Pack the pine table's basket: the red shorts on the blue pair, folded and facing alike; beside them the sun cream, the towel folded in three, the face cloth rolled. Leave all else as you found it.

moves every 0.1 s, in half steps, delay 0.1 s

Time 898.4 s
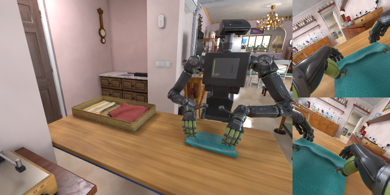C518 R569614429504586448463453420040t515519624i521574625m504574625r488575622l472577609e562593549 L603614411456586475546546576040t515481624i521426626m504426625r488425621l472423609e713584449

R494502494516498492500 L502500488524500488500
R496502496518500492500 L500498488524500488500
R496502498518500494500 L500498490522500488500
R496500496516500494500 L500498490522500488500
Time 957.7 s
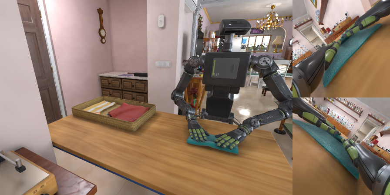C518 R581632436505587451490451413031t555604575i527643597m504655601r482645598l461622586e571596556 L609631420453587484575549545029t556396574i527355596m505349604r482354597l460377585e722585454

R510496514 L506498512
L504498508
hold
hold
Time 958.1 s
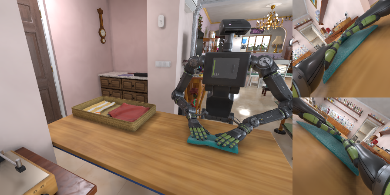C518 R583631438505587451490451413031t555604575i527643597m504655601r482645598l461622586e572596558 L610631422453587484575549545029t556396574i527355596m505349604r482354597l460377585e724585455

hold
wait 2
R498488498
R496480494
R490484484
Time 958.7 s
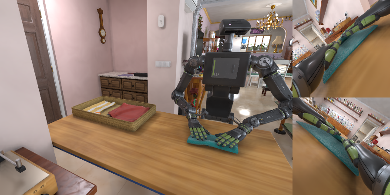C518 R582631438505587451490452413031t555604575i527643597m504655601r482645598l461622586e572596558 L610631422453587484575549545029t556396574i527355596m505349604r482354597l460377585e724585455

R484494476
R482500472
R480500472
R480500472
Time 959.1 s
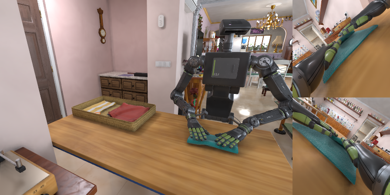C518 R579629433505587451490452413031t555604575i527643597m504655601r482645598l461622586e569595553 L610631422453587484575549545029t556396574i527355596m505349604r482354597l460377585e724585455

R482502474
R488508482
R494516492
R498520496
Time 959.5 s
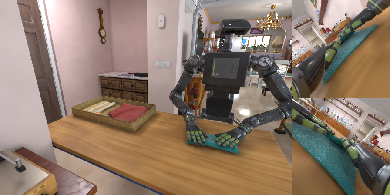C518 R575631428505587451490452413031t555604575i527643597m504655601r482645598l461622586e566594548 L610631422453587484575549545029t556396574i527355596m505349604r482354597l460377585e724585455

R498518498
R502510504
R506502512
R510496516
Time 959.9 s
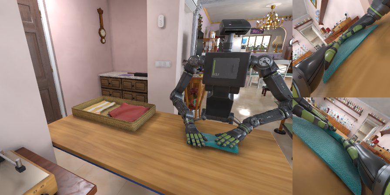C518 R575635427505587451490452413031t555604575i527643597m504655601r482645598l461622586e567595547 L610631422453587484575549545029t556396574i527355596m505349604r482354597l460377585e724585455

R510496516
R508496512
R504496506
hold
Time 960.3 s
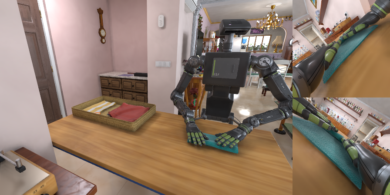C518 R577634430505587451490451413031t555604575i527643597m504655601r482645598l461622586e568596550 L610631422453587484575549545029t556396574i527355596m505349604r482354597l460377585e724585455

hold
R502498504
R504496508
R506496512 L500500502
R508498512
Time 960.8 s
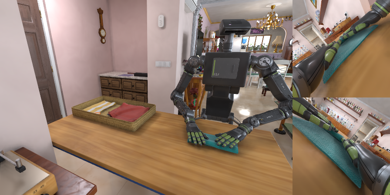C518 R577634431505587451490452413031t555604575i527643597m504655601r482645598l461622586e569596550 L610631422453587484575549545029t556396574i527355596m505349604r482354597l460377585e724585455

R508498512
R508496510
R508496510
R508498512
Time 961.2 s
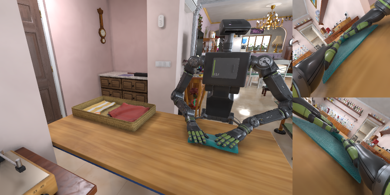C518 R579634433505587451490451413031t555604575i527643597m504655601r482645598l461622586e570596553 L610631422453587484575549545029t556396574i527355596m505349604r482354597l460377585e724585456

R508496514
R508496514
R508496512
R508498512
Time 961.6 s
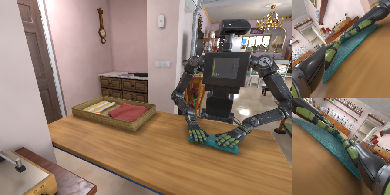C518 R581633435505587451490451413031t555604575i527643597m504655601r482645598l461622586e571596555 L610631422453587484575549545029t556396574i527355596m505349604r482354597l460377585e724585456

R508496512
R508496514
R506496510
hold
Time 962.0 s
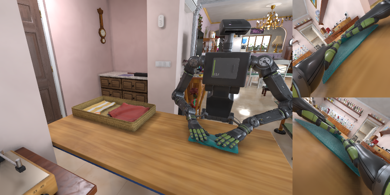C518 R582633438505587451490452413031t555604575i527643597m504655601r482645598l461622586e573597558 L610631422453587484575549545029t556396574i527355596m505349604r482354597l460377585e724585455

hold
R496500496
R492502490
R490502486
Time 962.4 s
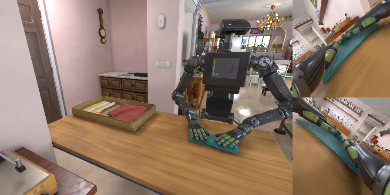C518 R582633438505587451490452413031t555604575i527643597m504655601r482645598l461622586e573597558 L610631422453587484575549545029t556396574i527355596m505349604r482354597l460377585e724585455

R490502486
R490502486500502498500
R490500486
R490500486
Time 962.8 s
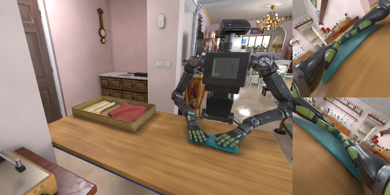C518 R580634434505587451489452413031t555604575i527644597m504655601r482645598l461622586e571596554 L610631422453587484575549545029t556396574i527355596m505349604r482354597l460377585e724585456

R490500486
R490498484
R490500486
R490500486
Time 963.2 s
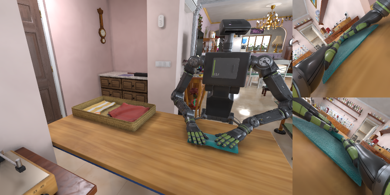C518 R577634431505587451489452413031t555604575i527644597m504655601r482645598l461622586e570596551 L610631422453587484575549545029t556396574i527355596m505349604r482354597l460377585e724585456

R492498486
R494486492
R498474498
R500468502
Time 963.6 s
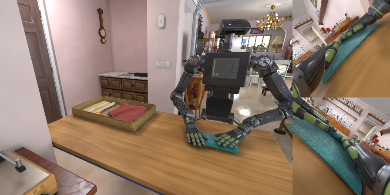C518 R576634428505587451489452413031t555604575i527644597m504655601r482645598l461622586e568595548 L610631422453587484575549545029t556396574i527355596m505349604r482354597l460377585e724585456

R500468502
R498464496506504496500
R496474496508504496500
R500488498504502498500
